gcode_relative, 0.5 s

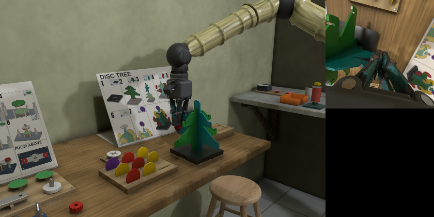R 712 97 108, 0 0 -100, 98 -18 0, 2. Camera 102 863 411, 65 -72 -25, -75 -67 -2

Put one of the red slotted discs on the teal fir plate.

G91 G1 X0.3 Y0.4 Z-11.0 A0.0 B0.0 C0.0 S0.0
